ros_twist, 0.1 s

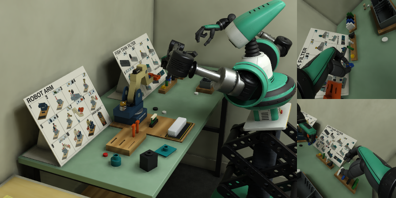R 449 -411 233, 26 45 -85, 85 31 42, 30, tips 15 24 125, 23 69 125, 6 70 125, -10 40 66, -22 39 60. L 523 -56 131, 18 8 -98, -42 91 0, 1, tips 15 -35 124, 16 -58 126, 7 -45 63, -10 -43 56, -22 -42 51. Base. Camera -161 1858 910, 35 -84 -41, -92 -39 2

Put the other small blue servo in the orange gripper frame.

right_twist: {linear: {x: 0.000, y: 0.000, z: 0.000}, angular: {x: 0.00, y: 0.00, z: 0.00}}
right_gripper: {position: 0.031}
right_thumb: {thumb_x: 0.000, thumb_y: 0.000, thumb_z: 0.000}
right_index: {index_x: 0.000, index_y: 0.000, index_z: 0.000}
right_middle: {middle_x: 0.000, middle_y: 0.000, middle_z: 0.000}
right_ring: {ring_x: 0.000, ring_y: 0.000, ring_z: 0.000}
right_little: {little_x: 0.000, little_y: 0.000, little_z: 0.000}
left_twist: {linear: {x: 0.017, y: 0.022, z: 0.066}, angular: {x: 0.04, y: 0.03, z: 0.69}}
left_gripper: {position: 0.000}
left_thumb: {thumb_x: 0.000, thumb_y: 0.000, thumb_z: 0.000}
left_index: {index_x: 0.000, index_y: 0.000, index_z: 0.000}
left_middle: {middle_x: 0.000, middle_y: 0.000, middle_z: 0.000}
left_ring: {ring_x: 0.000, ring_y: 0.000, ring_z: 0.000}
left_little: {little_x: 0.000, little_y: 0.000, little_z: 0.000}
cmd_vel: {linear: {x: 0.000, y: 0.000}, angular: {z: 0.00}}
